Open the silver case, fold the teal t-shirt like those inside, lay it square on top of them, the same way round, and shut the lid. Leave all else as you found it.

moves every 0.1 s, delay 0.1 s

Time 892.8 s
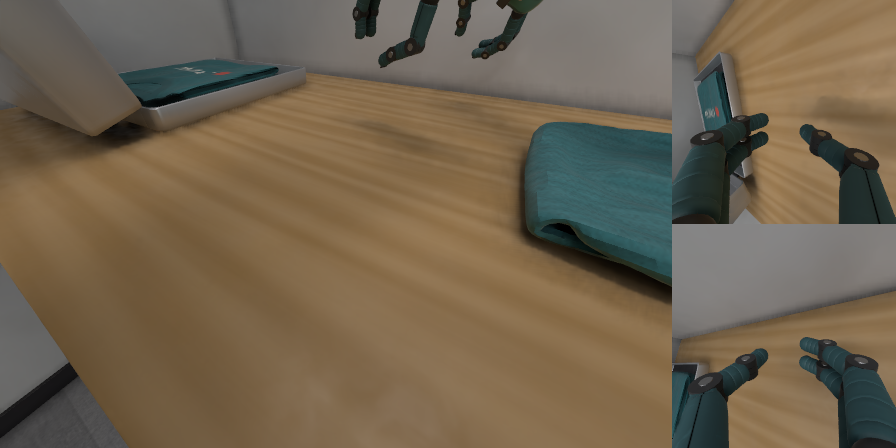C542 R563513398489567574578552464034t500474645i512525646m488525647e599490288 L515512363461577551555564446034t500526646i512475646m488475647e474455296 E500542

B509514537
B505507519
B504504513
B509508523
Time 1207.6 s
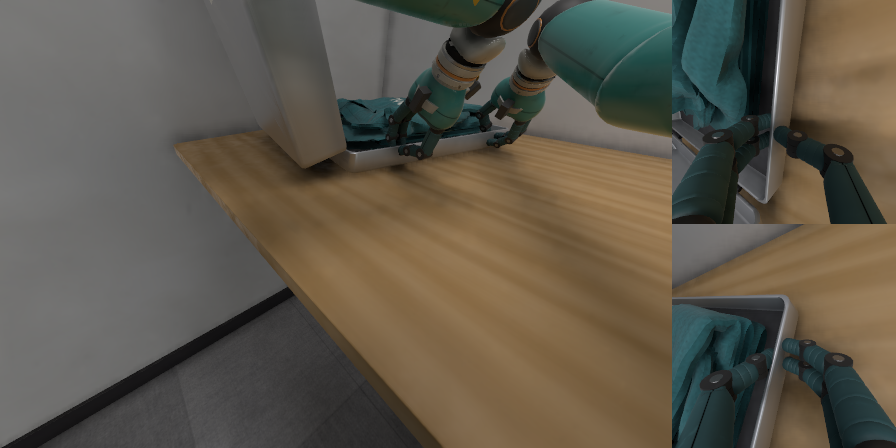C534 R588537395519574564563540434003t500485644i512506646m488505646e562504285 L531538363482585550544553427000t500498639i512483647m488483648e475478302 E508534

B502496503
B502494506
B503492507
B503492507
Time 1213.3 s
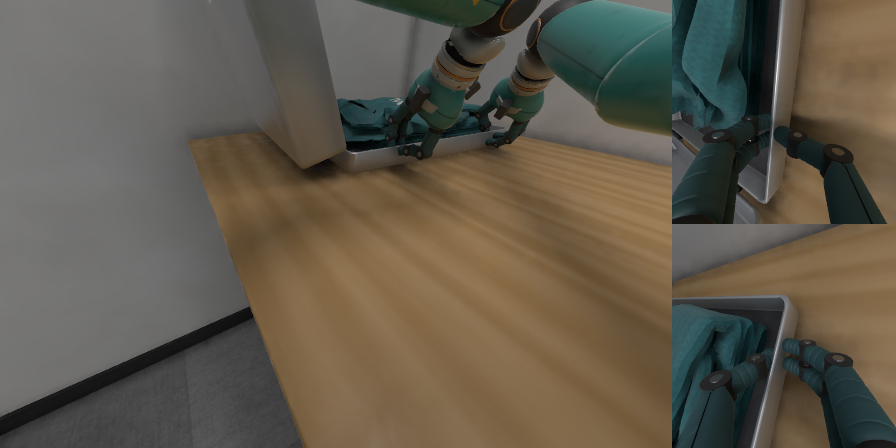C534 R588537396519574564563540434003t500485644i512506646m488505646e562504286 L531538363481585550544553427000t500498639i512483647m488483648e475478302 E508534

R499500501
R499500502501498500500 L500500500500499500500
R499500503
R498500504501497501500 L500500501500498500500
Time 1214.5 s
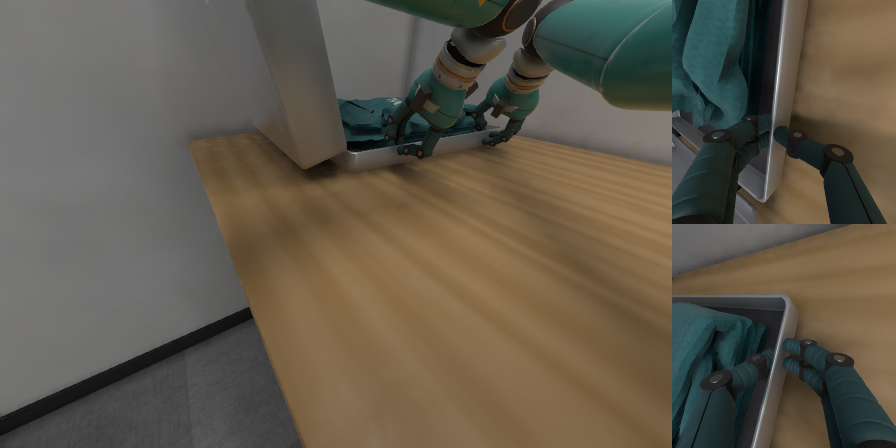C534 R587536399517576563566539436003t500486644i512507646m488506646e564499289 L531538365479585549548552430000t500498639i512483647m488483648e478478301 E508534

R492501510t500526485i500476487m500478487 L499500500500497500500
R492501510502495501500 L498500499500497500500
R491501511 L498500499500497500500
R491500511502495501500 L498500499500497501500
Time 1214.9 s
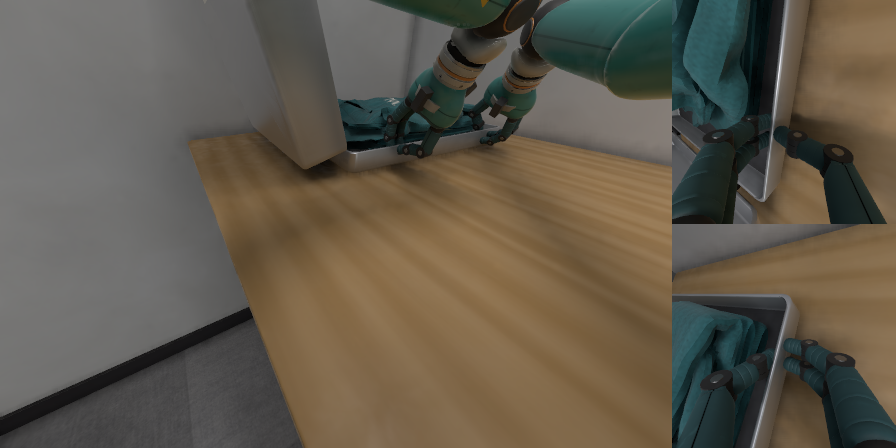C534 R586537401516575564568538438003t500486644i512507646m488506646e564496290 L531538365478585548550552431000t500498639i512483647m488483648e479478300 E508534

R490500511 L499500499500497501500
R490501510502495502500 L499500498500497500500
R490501510502495502500 L498500498499497500500
R490501510
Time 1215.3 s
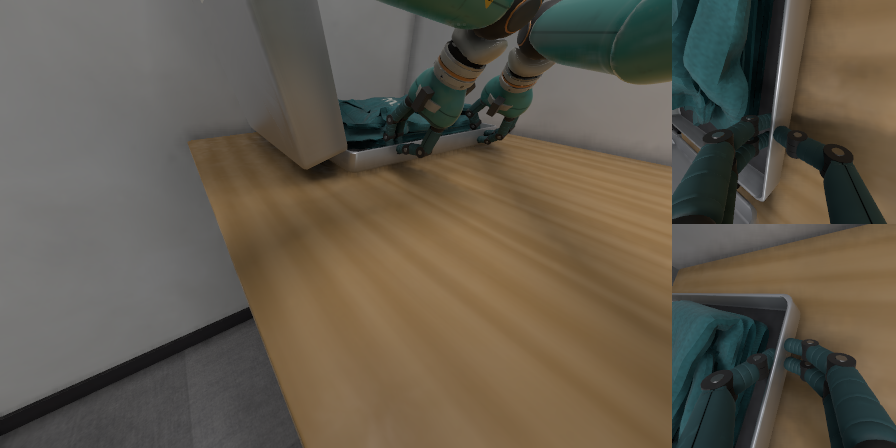C534 R585536403514576564570538440003t500486644i512508646m488506646e565491291 L531538366476585548552553432000t500497639i512483647m488483648e482478299 E508534

R490501509502495501500 L499500497500497500500
R490501509 L499500497t500484491i500525488m500528487
R490501508
R491501507502496502500 L499500497499498501500
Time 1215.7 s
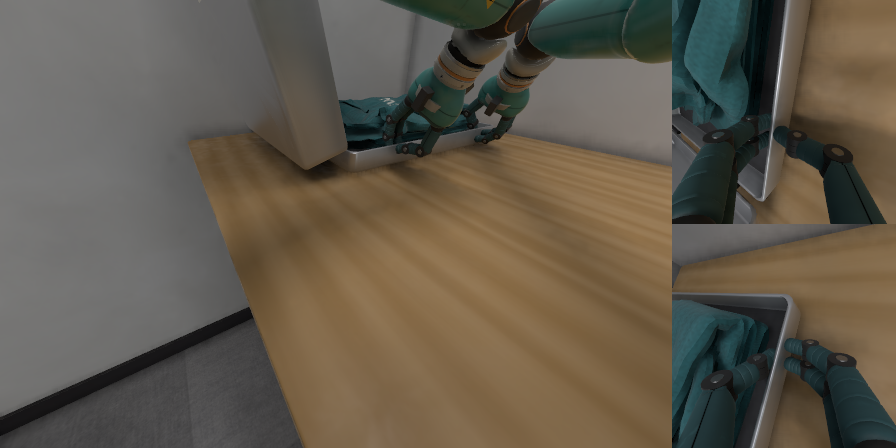C534 R585536404513575564571538441003t500487644i512508646m488506646e566485293 L531538366476584548553553433000t500497639i512483648m488482648e482478298 E508534

hold
hold
hold
hold
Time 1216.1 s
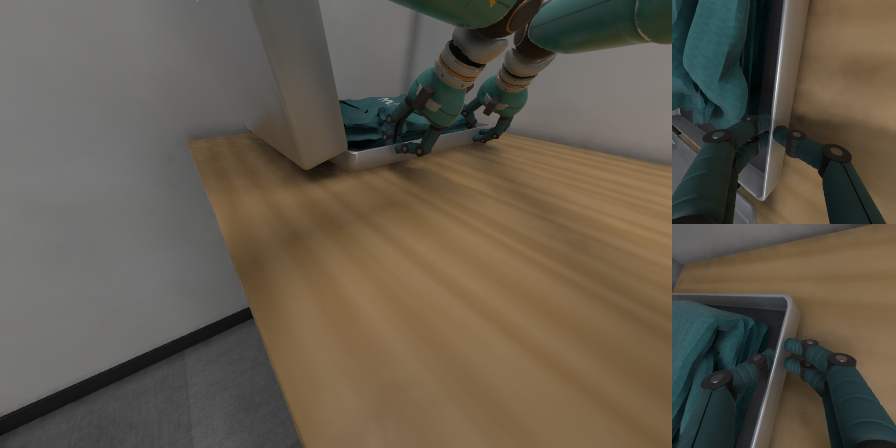C534 R584536405512575565571539442003t500486644i512508646m488506645e567482293 L531538366475585547553553434000t500497639i512483648m488482649e484477297 E508534

hold
hold
hold
hold
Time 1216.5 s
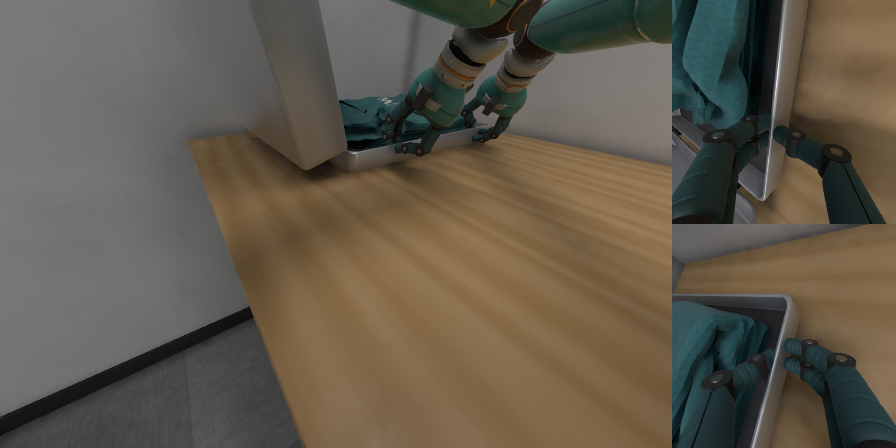C534 R584536405512575565572539442003t500486644i512508646m488506645e567481293 L530538366475585547553553434000t500497639i512483648m488482648e484477297 E508534

hold
hold
hold
hold
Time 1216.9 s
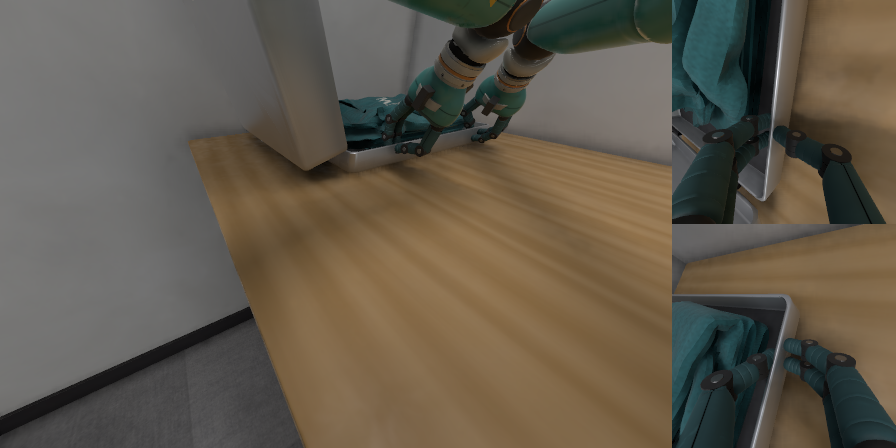C534 R583536405511575565572539442003t500486644i512507646m488506645e567481293 L530538366474585547553553434000t500497639i512483648m488482648e484477297 E508534

hold
hold
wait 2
R499500501t500514494i500487495m500488495 L502500498t500492495i500514495m500515494
R500500500t500501500i500500501m500500501 Lt500499500i500501500m500500501
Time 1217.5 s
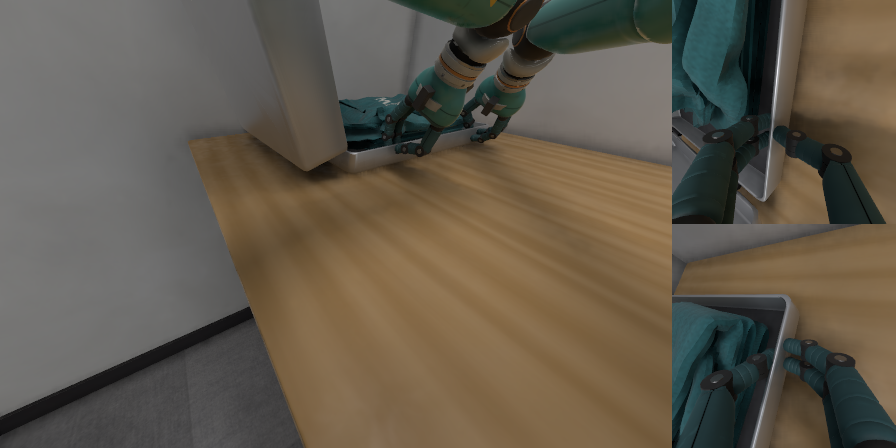C534 R583536405511575565572539442003t500486644i512507646m488506645e567481293 L530538366474585547553553434000t500497639i512483648m488482649e483477297 E508534

R500500499t500499500i500502500m500502500 Lt500502500i500499500m500499500
R501500498t500498500i500503500m500503500 L502500499t500503500i500498499m500498499
R501500498t500497499i500504499m500504499 L502500499t500504500i500497499m500497499
R502500497t500492499i500512500m500512500 Lt500515503i500494499m500495498
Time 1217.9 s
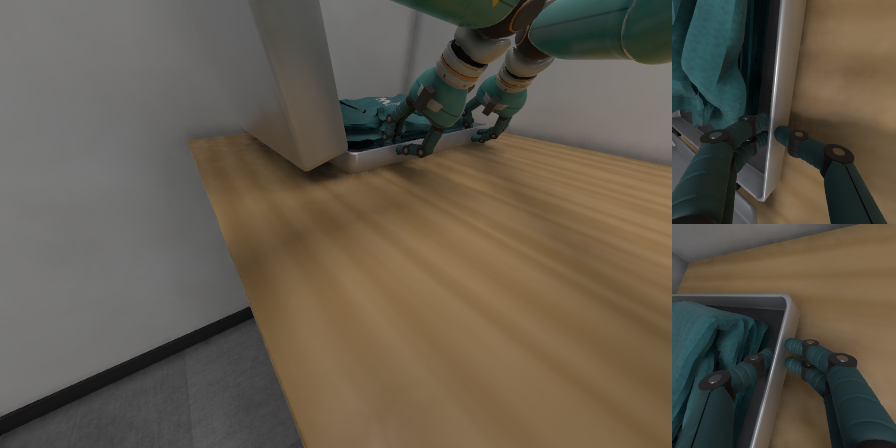C534 R583536404510575566572540444010t500482645i512510646m488508646e566488292 L531538365474585547553553434004t500500639i512479648m488478649e484477297 E508534

R502500498t500490500m500512501 Lt500519505i500493499m500494498
Rt500491500i500509500m500510501 L501500500t500518505i500495499m500496498
Rt500497501i500505501m500506501 Lt500511503i500500499m500500499
Rt500503501 Lt500506502i500504500m500503500
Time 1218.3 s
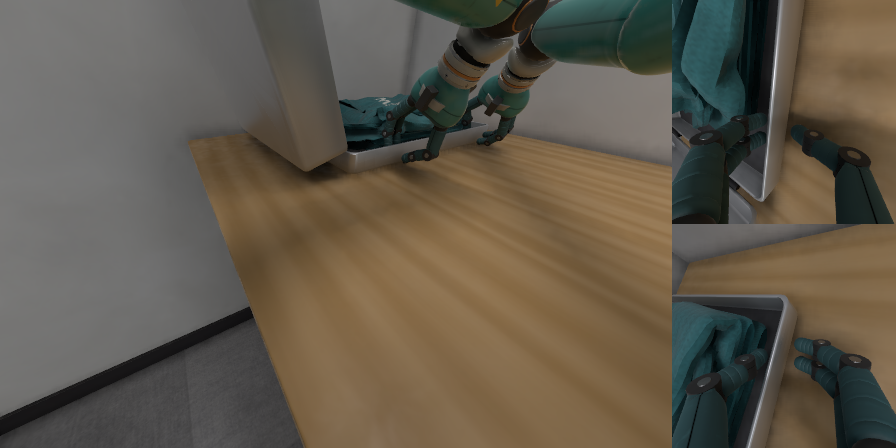C534 R584536404510575566572540444031t500472645i512521646m488520646e566490292 L531538365474585547553553434029t500519645i512473647m488474647e485477297 E508534

Lt500503501i500505500m500504500
Rt500504500 Lt500502500
Lm500503500
L500500500t500501500m500503500
hold
Lm500503499
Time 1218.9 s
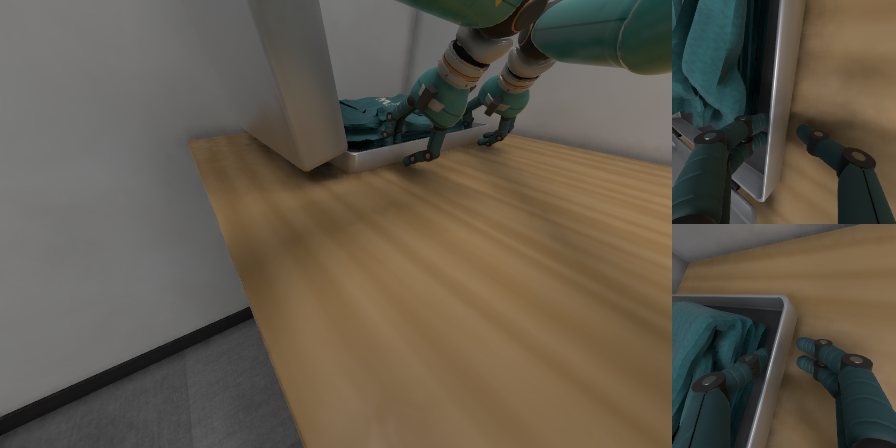C534 R584536404510575566572540444028t500477645i512522647m488522647e566489291 L531538365474585547553553434029t500523645i512477647m488477647e485477297 E508534

L500499500i500502499m500503499
R500496500 L500496499
R500492500 L501492499i500501500m500503499
R500489500 L501489499i500501500
R500488499 L501487499m500503499
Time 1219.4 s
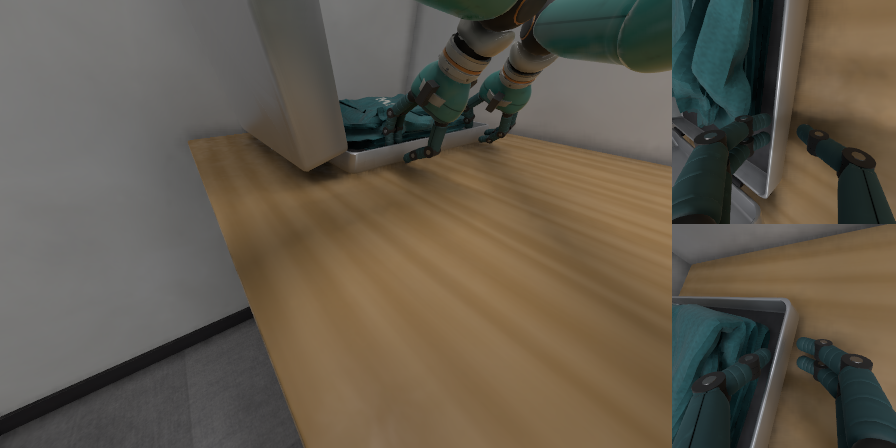C534 R584533404510575566572540444028t500477645i512522647m488522647e566490292 L531534365475585547553553434027t500523645i512478647m488479646e484476297 E508534

R500486500 L500486500m500501500
R500486500 L500485500m500499500
R501484500 L500484500i500499500
R501484499 L501483499
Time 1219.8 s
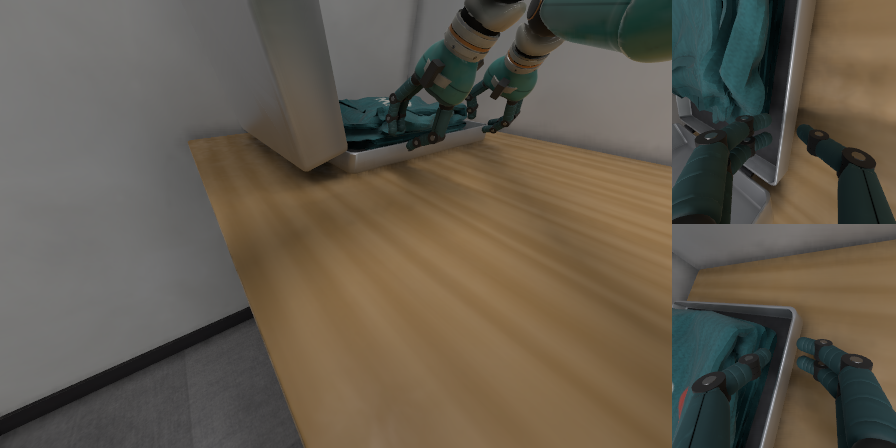C534 R584527404510575566572540444028t500477645i512522647m488522647e565489292 L531528365474585547553553434027t500523645i512478647m488479646e483472299 E508534

R501483498 L501483499
R501482498 L501483498
R501483497 L502483498
R501483496 L503483497
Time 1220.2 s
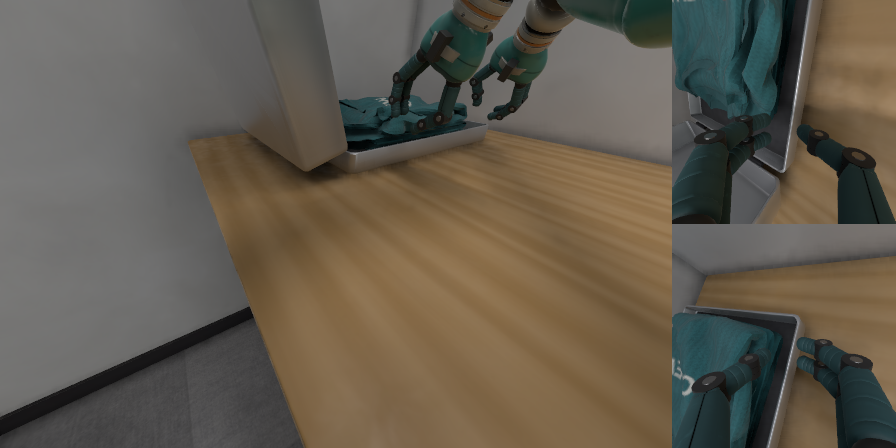C534 R584519402510574566572540444028t500477645i512522647m488522647e565489292 L532520364474585547553553434028t500523645i512478647m488479646e482468299 E508534

R501484495 L503484497
R501484495 L504484497
R501485495500501500500 L504485496
R501486494 L504485495
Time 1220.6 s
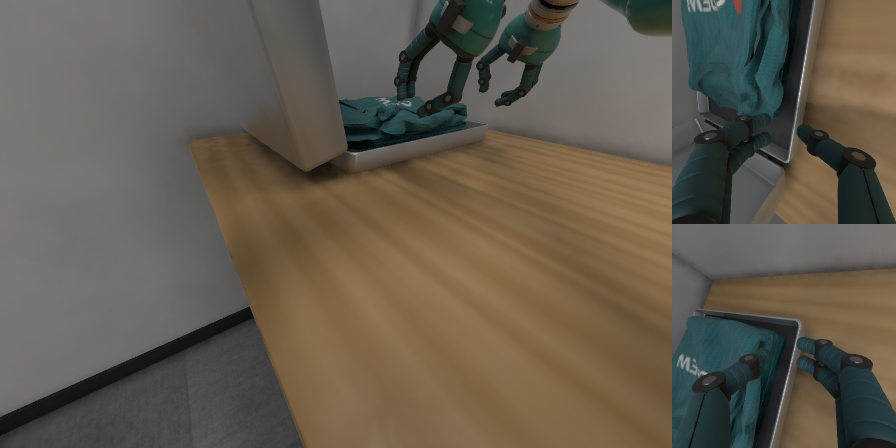C534 R585512400510574566572540443028t500477645i512522647m488522647e564490291 L534513363474585547553553434028t500523645i512478647m488479646e483464299 E508534

R501487494 L504487496
R500488494 L504488496
R500490495 L504490496
R500491496 L503492497
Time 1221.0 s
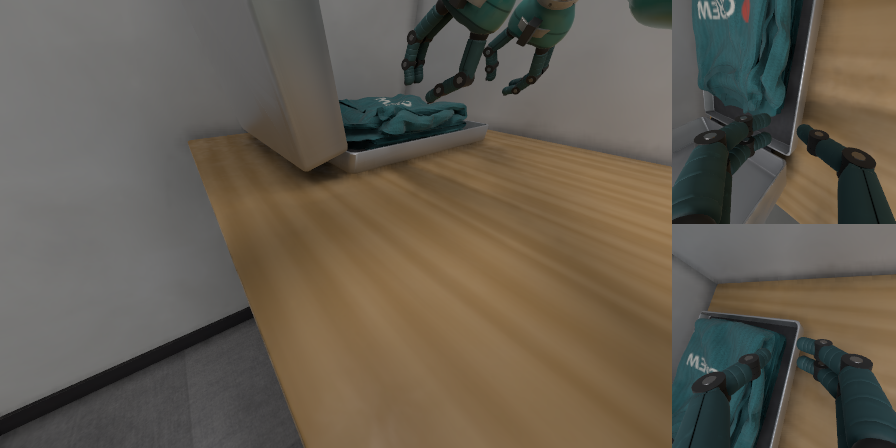C534 R585507398510574566572540444028t500477645i512522647m488522647e563491291 L535508361474585547553553434028t500523645i512478647m488479646e484461298 E508534

L502496499
R500498500 L500498500
hold
hold
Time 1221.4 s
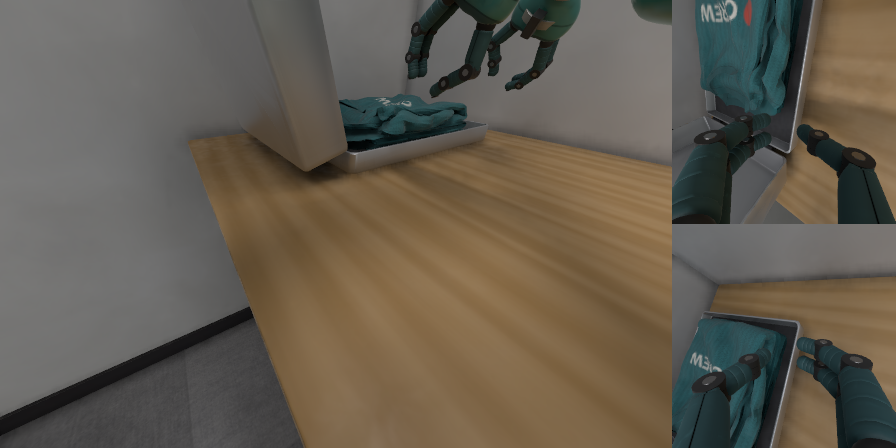C534 R585506397510575566572540444028t500477645i512522647m488522647e563491291 L536508361474585547553553434028t500523645i512478647m488479646e485461298 E508534

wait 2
B500501499
B498503496
L500500500 B496507490
B494511485
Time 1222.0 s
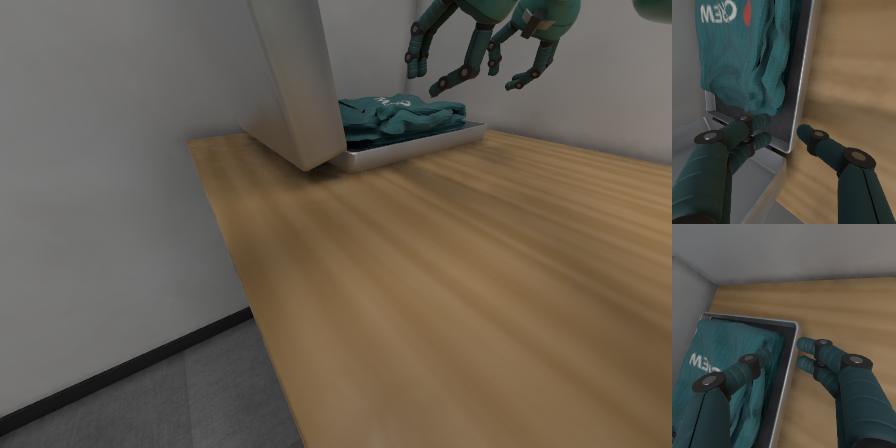C534 R585507397510575566572540443028t500477645i512522647m488522647e563491291 L535508361474585547553553434028t500523645i512478647m488479646e484461298 E508534

R499499499 L500499499500500499500 B492515480
B489518475
L499500500 B488521470
B486525466
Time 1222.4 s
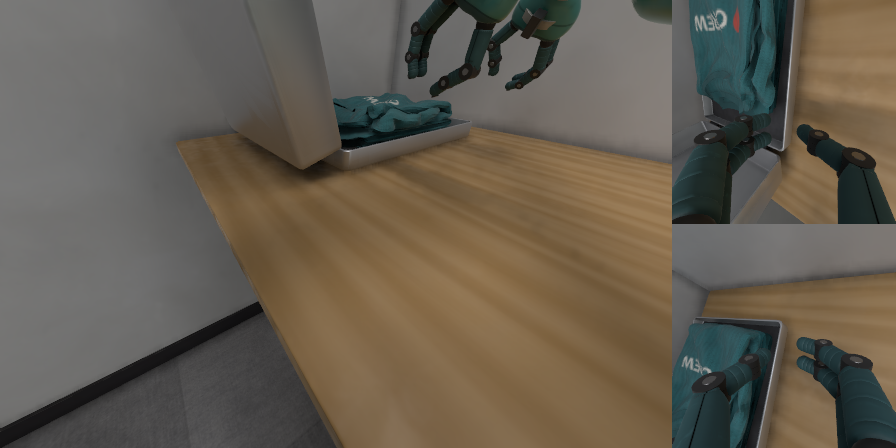C534 R585506397510574566572540444028t500477645i512522647m488522647e563491293 L536508361475585547554552434028t500523645i512478647m488479646e484461299 E508534

B485528463
B484530459
B483532455
B481535452
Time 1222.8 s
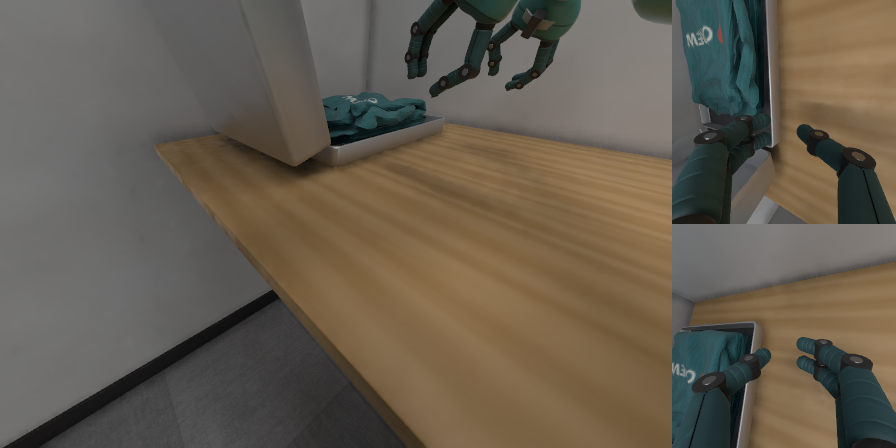C534 R585506397510574566572540444028t500477645i512522647m488522647e563491291 L536508361475585547554552434028t500523645i512478647m488479646e484461298 E508534

B480537451
B480538449
B480539447
B479540445
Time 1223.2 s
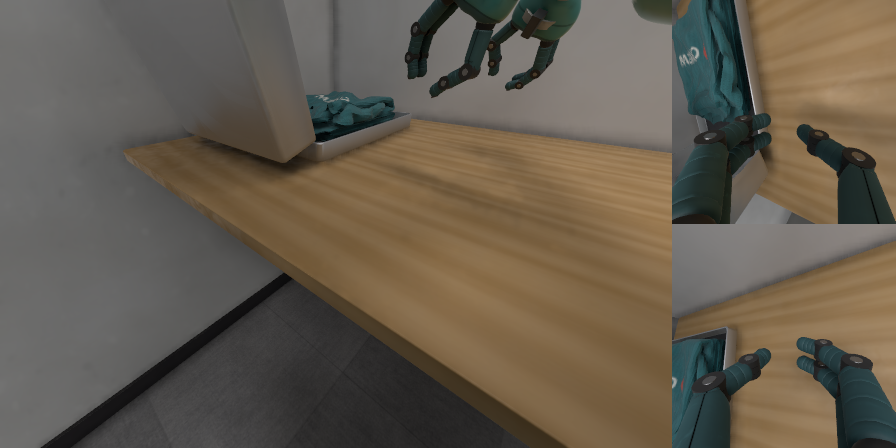C534 R585506397510574566572540444028t500477645i512522647m488522647e563491291 L536508361475585547554552434028t500523645i512478647m488479646e484461298 E508534

B479540445
B479540445
B479540446
B479539447
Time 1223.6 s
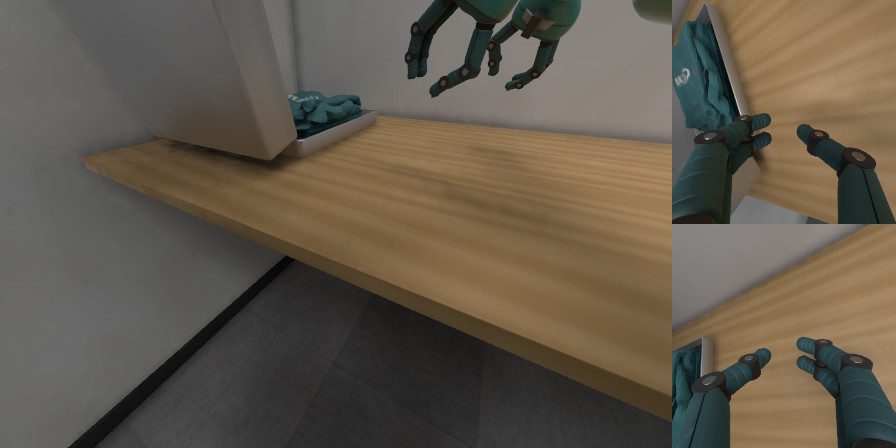C534 R585506397510574566572540444028t500477645i512522647m488522647e564491294 L536508361475585547554552434028t500523645i512478647m488479646e485461299 E508534

B480538448
B481537450
B481534453
B482532456
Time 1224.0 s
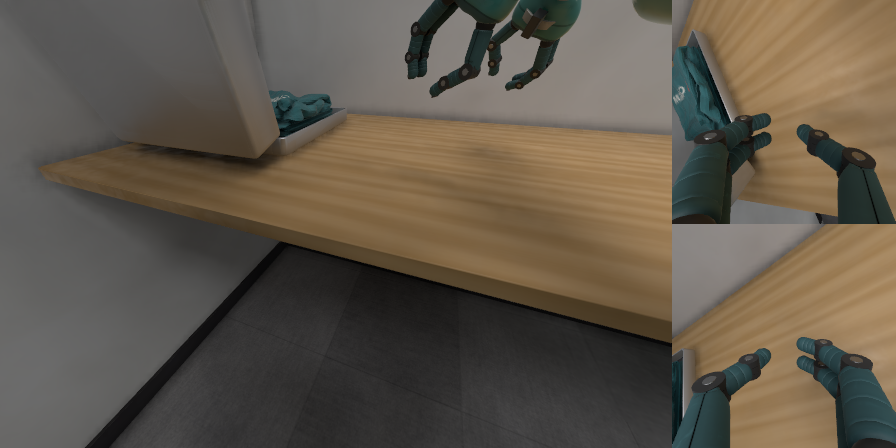C534 R585506397510574566572540444028t500477645i512522647m488522647e563491291 L536508361475585547554552434028t500523645i512478647m488479646e485461298 E508534

B484530459
B485528462
B487524467
B488521471
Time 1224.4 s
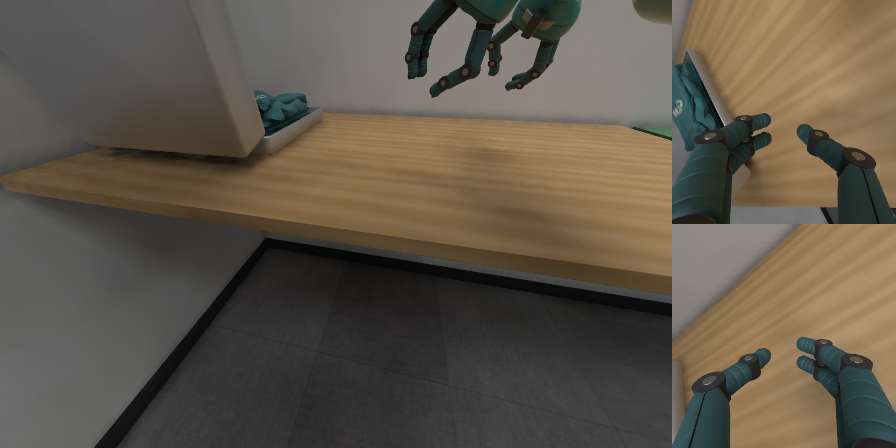C534 R585506397510574566572540444028t500477645i512522647m488522647e564491292 L536508361475585547554552434028t500523645i512478647m488479646e485461299 E508534

B490518475
B492514480
B494510486
B496507491
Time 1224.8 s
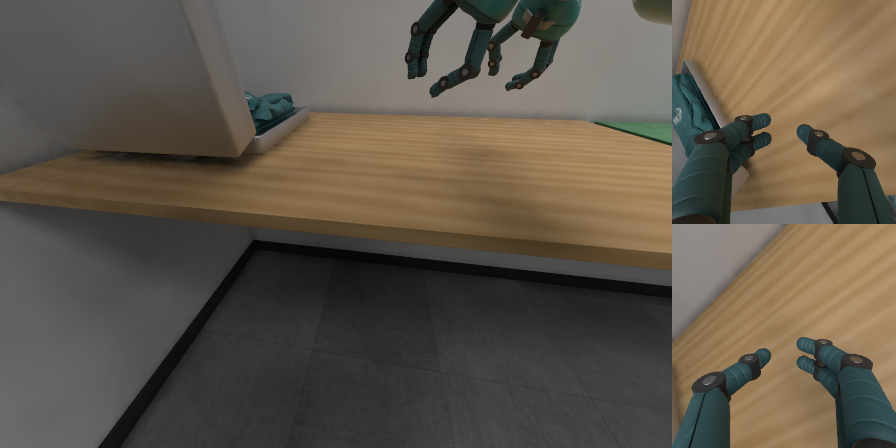C534 R585506397510574566572540444028t500477645i512522647m488522647e563491291 L536508361475585547554552434028t500523645i512478647m488479646e485461298 E508534

hold
hold
hold
hold
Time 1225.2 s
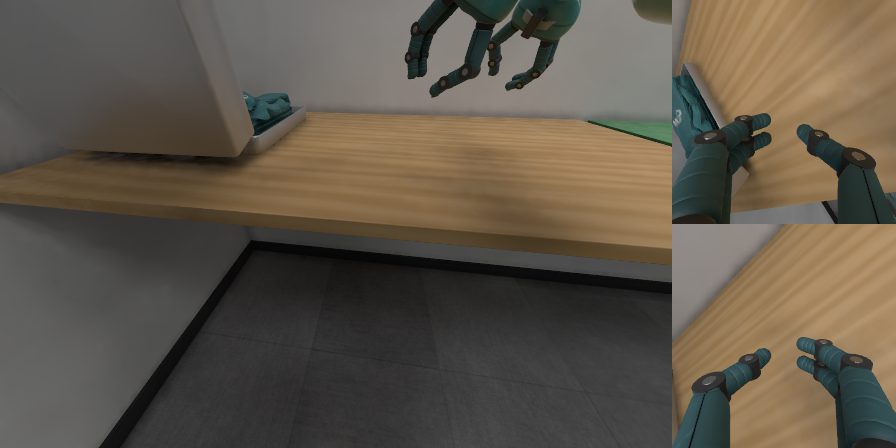C534 R585506397510575566572540444028t500477645i512522647m488522647e563491291 L536508361475585547554552434028t500523645i512478647m488479646e484461298 E508534

hold
hold
R500492500e499493499 L500493500501500500500e501491498
R500479500501500500500e498478497 L500481500e503477492
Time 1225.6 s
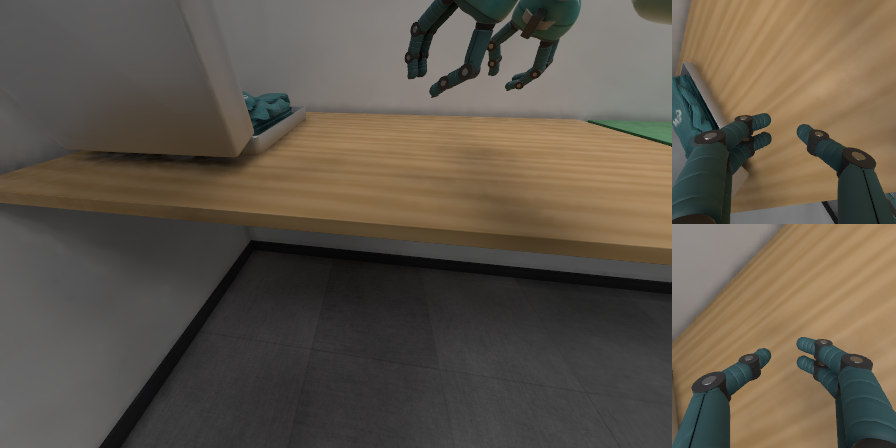C534 R585505397510574566572540444028t500477645i512522647m488522647e563491291 L536507361475584547554553434028t500523645i512478647m488479646e484461298 E508534

R500467500502500500500e498464495 L500469500502500500500e506466484
R500465499502500499500e499457493 L500467498e510466479
R500473498e502457491 L506476494499503500500e519475471
R500479500e505453489 L506471494501503500500e518475468
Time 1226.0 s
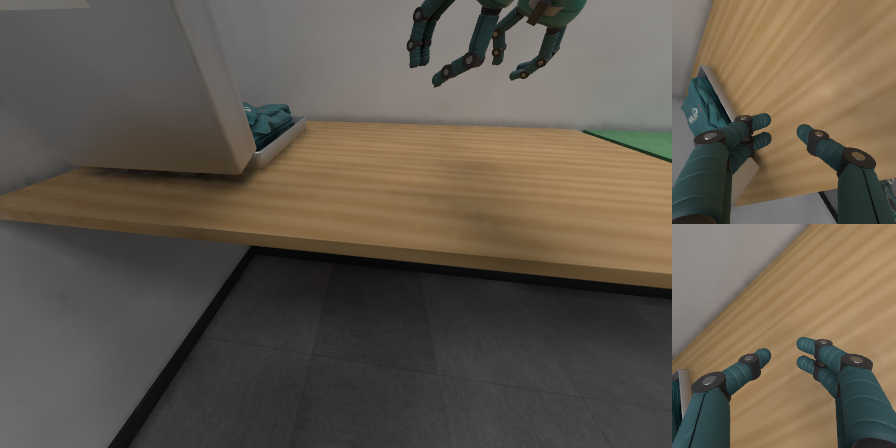C534 R585502396511573568572541445028t500477645i512522647m488522647e563484288 L536505359475584549553554434028t500523645i512478647m488479646e489457288 E508534

R505468505504501499500e511439488 L496449498507499499500e504464476
R501477500502500500500e513428484 L492443499508497498500e514471464
R497497494498499501500e513429486 L494468498e527493459
R497514494e507465494 L500498497501500500500e519506477
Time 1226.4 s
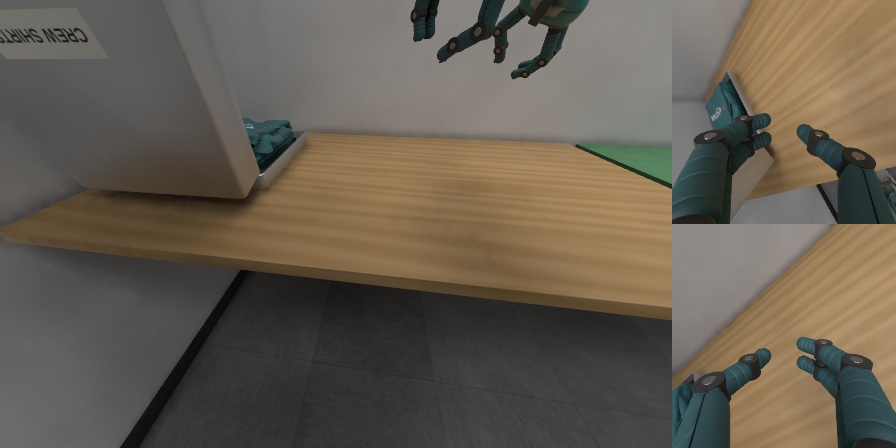C534 R585504395511571570572542446028t500477645i512522647m488522647e568467281 L535496357476580556555558440028t500523645i512478647m488479646e497458272 E508534

Re502496501 Le504506498
hold
R499491502
Re500499499 E501498
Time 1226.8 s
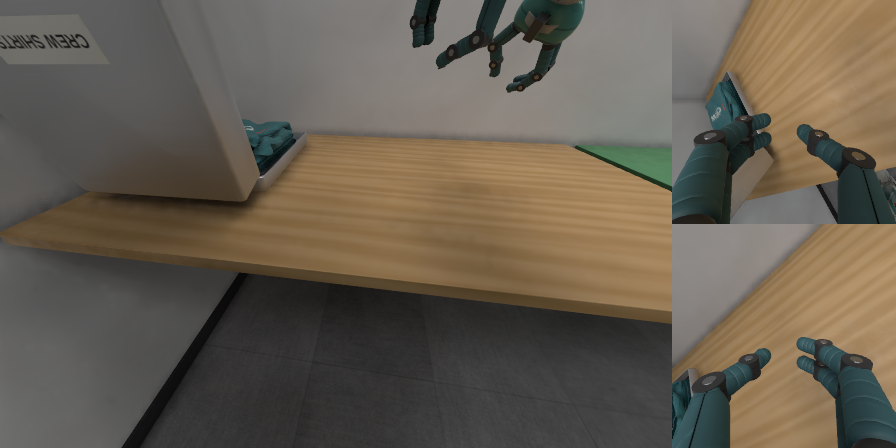C534 R585507395510573568572542445028t500477645i512522647m488522647e568465281 L535498358476580555555558440028t500523645i512478647m488479646e498459271 E508534

E514483
E539455
E568423
E589400
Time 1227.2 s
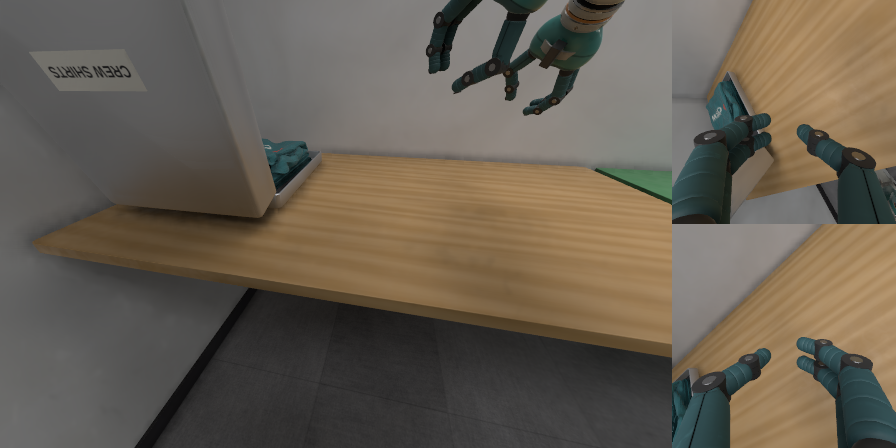C523 R613511377522573565561542433028t500477645i512522647m488522647e576470268 L558502349486580559543558431028t500523645i512478647m488479646e505464271 E518522

E594394
E581408
L500499500 E554439
hold
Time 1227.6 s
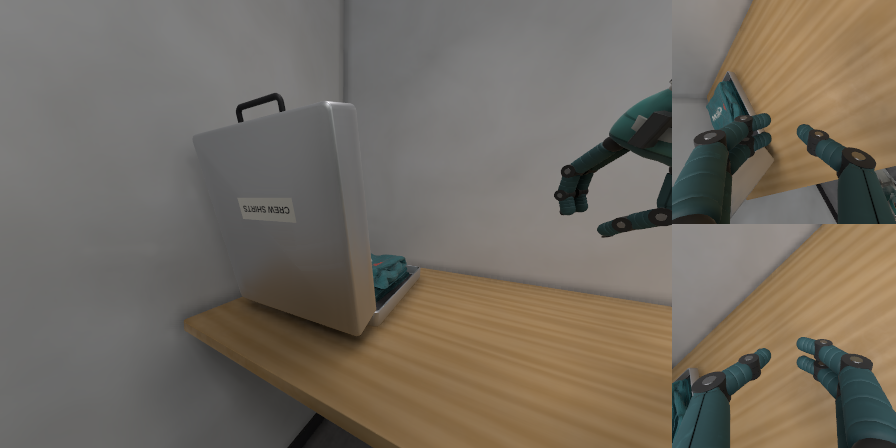C502 R654519334542572555536542417028t500477645i512522647m488522647e585478243 L593510326506580560519559421028t500523645i512478647m488479646e519471268 E537501

hold
hold
hold
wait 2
R501499499500500499500e496523503 L495495502497500501500e491488525
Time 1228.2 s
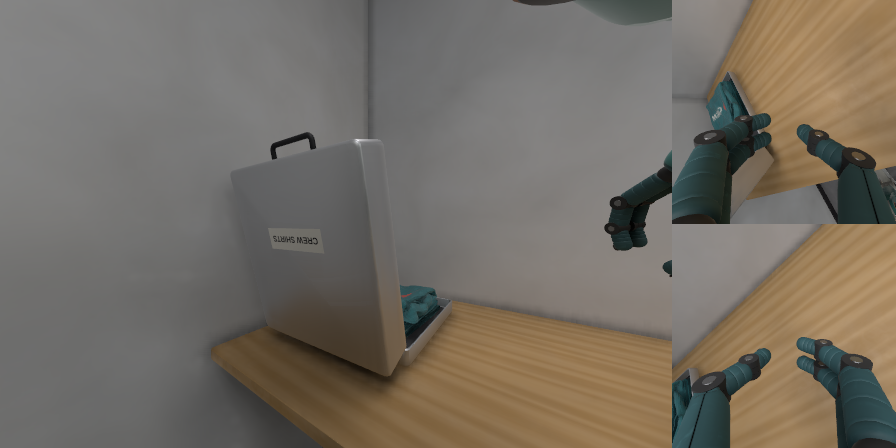C500 R657519331543572554534542416028t500477645i512522647m488522647e585478241 L595510324507579560517559421028t500523645i512478647m488479646e519472268 E538500

R500499494500500498500 L490491504495499501500e486481538
R498501492 L486488508493499501500e487482531
R498499492500499498500 L486487506492499502500e491486518
R499498490 L485484505493499502500e490485517
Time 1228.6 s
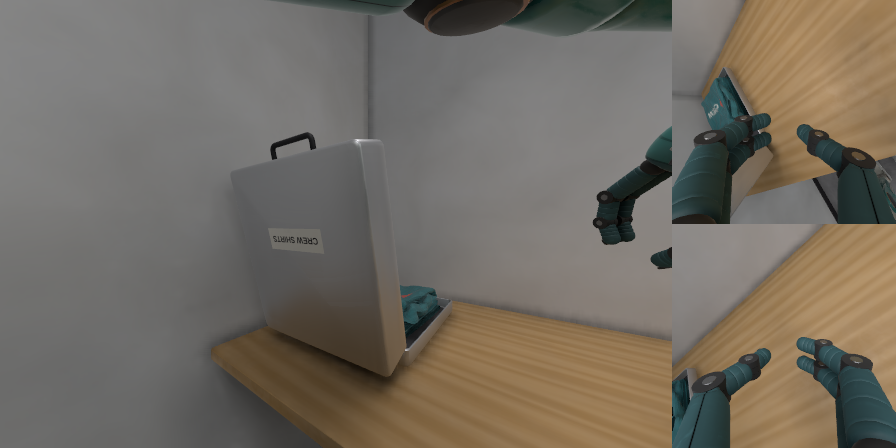C500 R656519329544572554536541416028t500477645i512522647m488522647e582495242 L591506325505584554517552416028t500523645i512478647m488479646e514465280 E538500

R499501490499500498500 L485485505493499501500e488485519
R500497492500500497500 L485481506494500500500e485483521
R499499492 L484481505494501500500e483484522
R499501492499499498500 L484480504495501500500e482485521
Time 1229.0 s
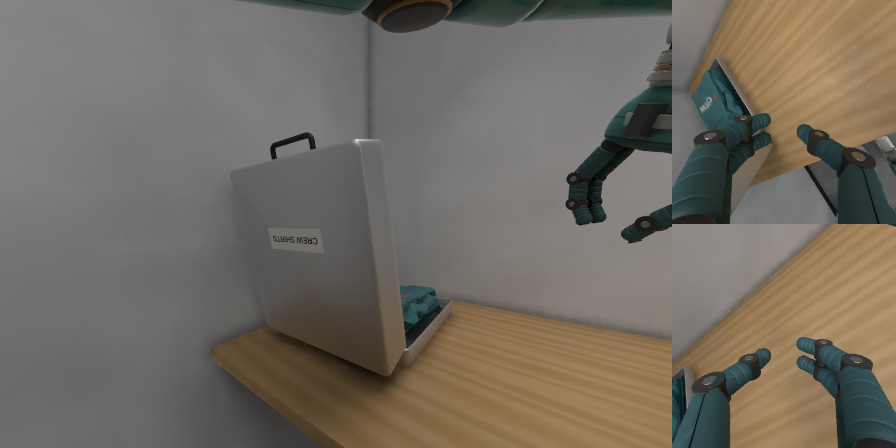C500 R656518324547570554538539416028t500477645i512522647m488522647e580503242 L583498327504589545516544411028t500523645i512478647m488479646e508458289 E538500

R499499491499499497500 L484478505495501499500e482485519
R499499491 L483478505496503498500e478485522
R499499490500500498500 L481477506497504497500
R498499491500500497500 L481477507497504496500
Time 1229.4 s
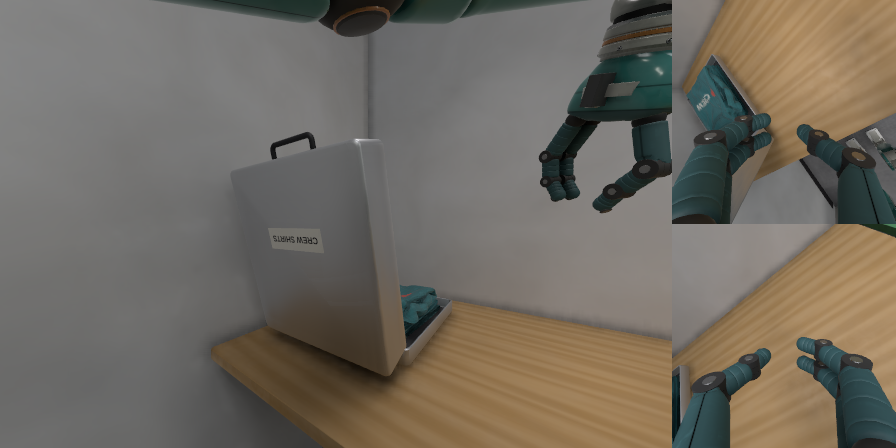C500 R656518321548569554540538416028t500477645i512522647m488522647e579508240 L577490329507591540514539409028t500523645i512478647m488479646e498451299 E538500

R498501490499499497500 L481477508497504495500
R499499489500499497500 L480477509499505493500
R499499488500499497500 L479476511500505491500
R498500488 L479477512501506489500
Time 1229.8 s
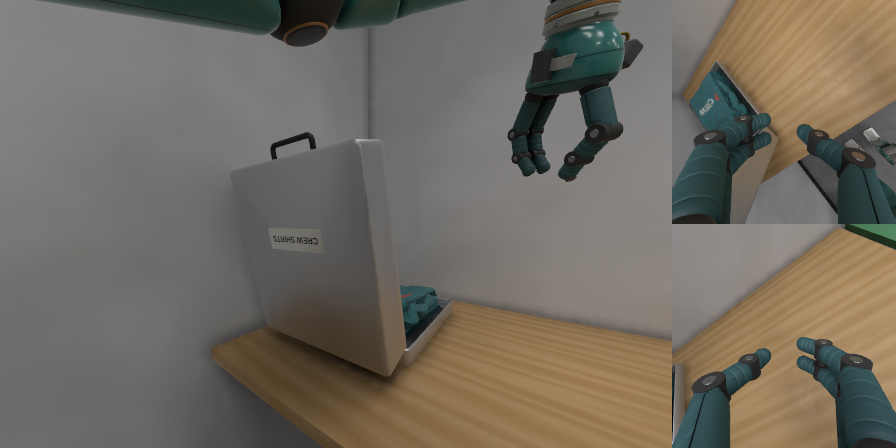C500 R655518316551567554542536417028t500477645i512522647m488522647e577515238 L569480332518591537511536407028t500523645i512478647m488479646e484446309 E538500

R498499489499500498500 L480479512502507488500
R499499490499500497500 L482482511503506488500
R499499491500499497500 L484484510503505488500e464505518
R499500491500499498500 L486486509504505488500
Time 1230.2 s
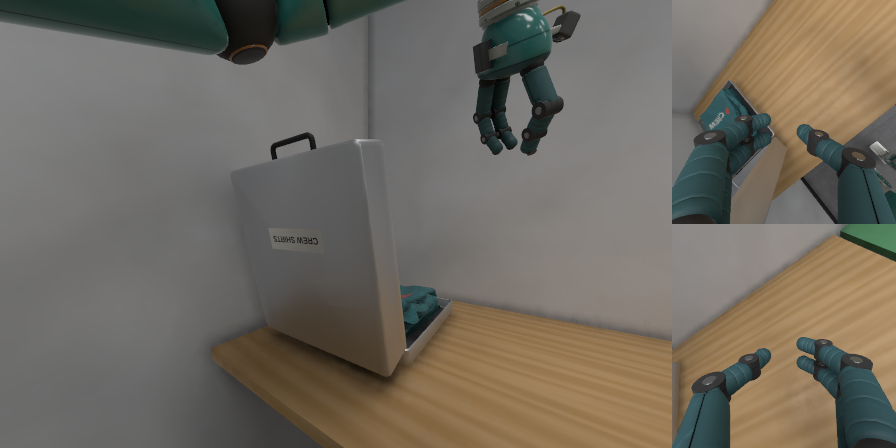C500 R654518312553565554544533417028t500477645i512522647m488522647e576519237 L561471337537585538509537408028t500523645i512478647m488479646e466446318 E538500

R499500492500500498500 L487487509505505487500
R499500492499500498500 L486487508506505487500
R499499492499499498500 L486487507506504487500
R499499492500499498500 L485487506506504487500
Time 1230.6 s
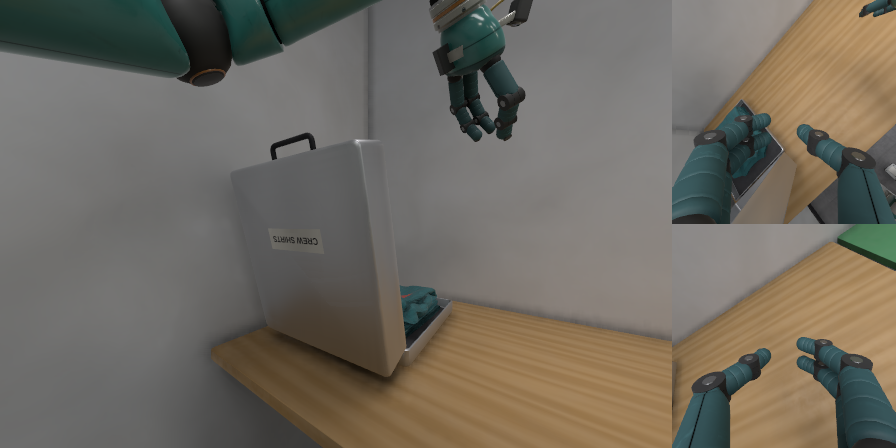C500 R654518308555564554546531417028t500477645i512522647m488522647e575523235 L555465341557571541511543411028t500523645i512478647m488479646e451449323 E538500

R500500492 L485487505507504487500
R499499493500500498500 L484487505507503487500
R499499493 L484487504507503487500
R499500493499500498500 L483487503507503487500
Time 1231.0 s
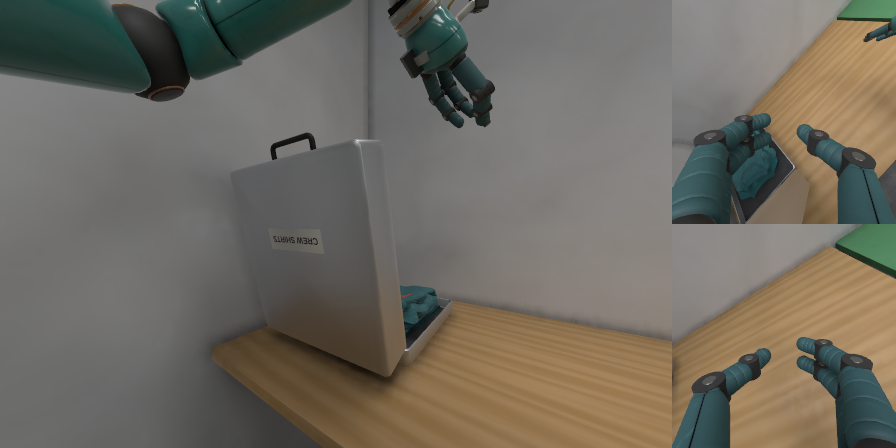C500 R654517304556562554547530417028t500477645i512522647m488522647e574526233 L548459343572554544515550415028t500523645i512478647m488479646e436453325 E538500

R499500492499499498500 L482486502508503487500
R499499492500499498500 L481486501508502488500
R499500492500500498500 L480487499508502488500
R499500492500500498500 L479487497509502487500
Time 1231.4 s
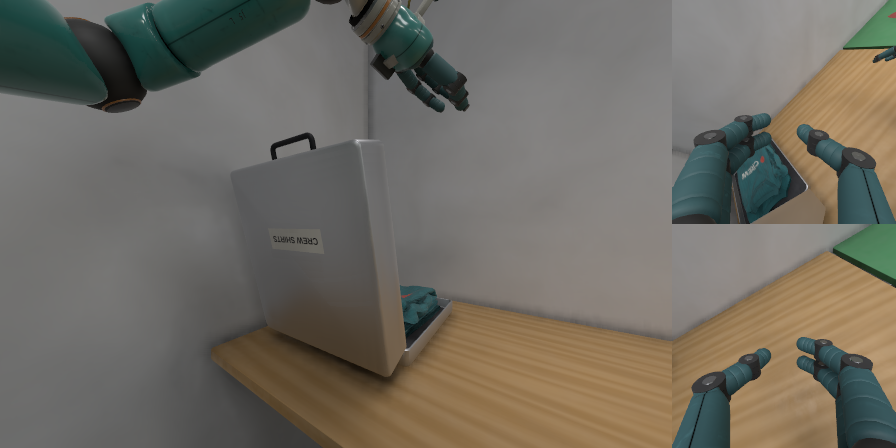C500 R653517301558561555549528417028t500477645i512522647m488522647e574528232 L540452343581534547522556421028t500523645i512478647m488479646e422456324 E538500

R499500493 L478487497509502487500
R499500492500499498500 L477487496509501487500
R499499491 L476488495508501487500
R499500491499500498500 L475489493508501487500
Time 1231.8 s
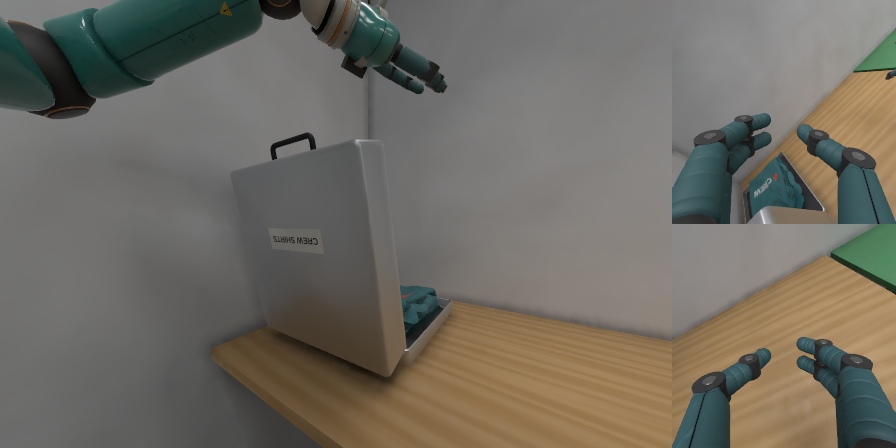C500 R653517298559559555550526418028t500477645i512522647m488522647e573531230 L532447342586514548531561427028t500523645i512478647m488479646e408459320 E538500

R499499490499500497500 L473489493508501487500
R499500489499499497500 L471491495506500487500
R499499489500499497500 L471492496505500487500
R499499491 L478495498503500490500
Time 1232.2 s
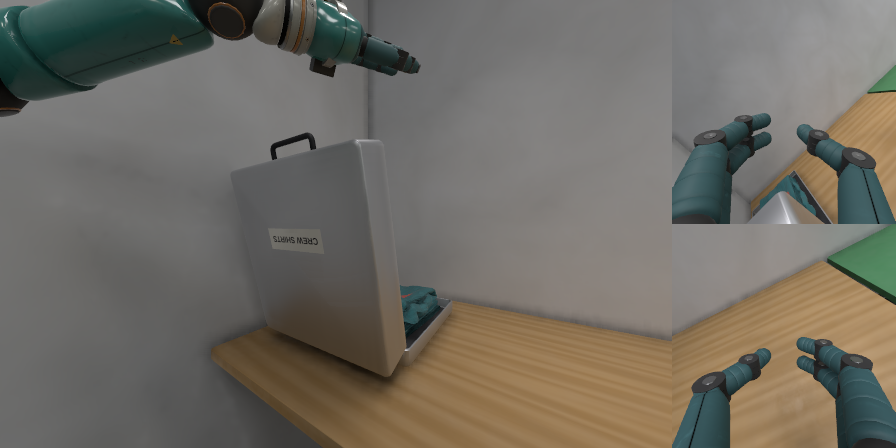C500 R652517293561557555552523418028t500477645i512522647m488522647e573534227 L518442339587489548544560433028t500523645i512478647m488479646e394461312 E538500

R499500494500500499500 L486498500501500494500
R500500496500500499500 L491499502501500495500e492507496
R500500496 L491500502501499495500e494516501
R499500496499499499500 L490500502500499496500e495522503
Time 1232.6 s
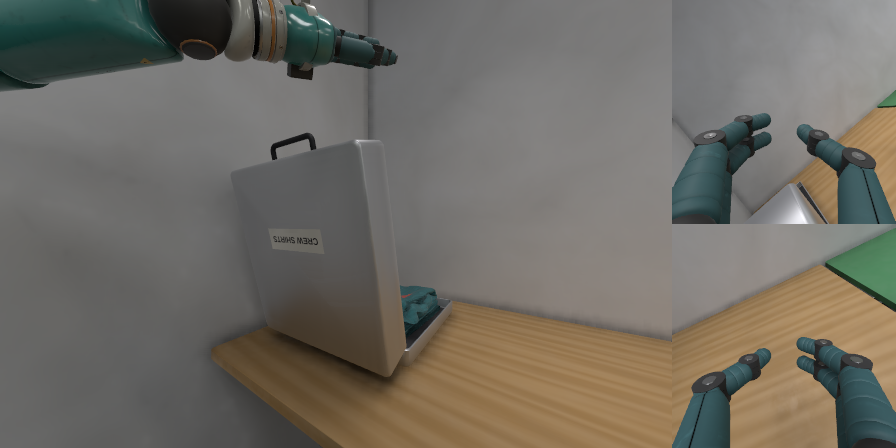C500 R652517291562556555553523418028t500477645i512522647m488522647e572536226 L514441339586482548549558434028t500523645i512478647m488479646e389464310 E538500

R499500495 L489499503500499496500e494525503
R499500493500500498500 L485501507499499494500e493532502
R499498491500500497500 L479501511498498491500e492542501
R499500490 L474503515496497490500e494550500
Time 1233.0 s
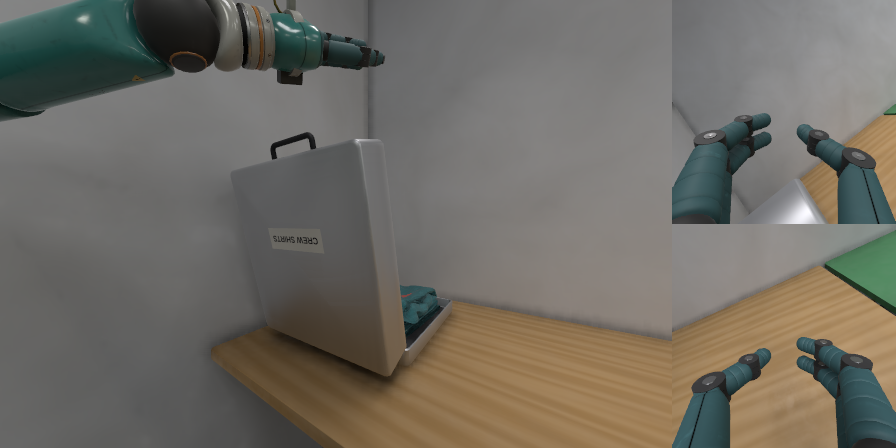C500 R652516288563555555554521418028t500477645i512522647m488522647e572538224 L508441341584476549554553435028t500523645i512478647m488479646e386477310 E538500

R499500490500499498500 L472504517495497490500e496553498
R499499490500499497500 L472505518495497490500e499553496
R499501491 L475507519494497491500e503550496
R499498492500500498500 L476506518494497492500e507545495
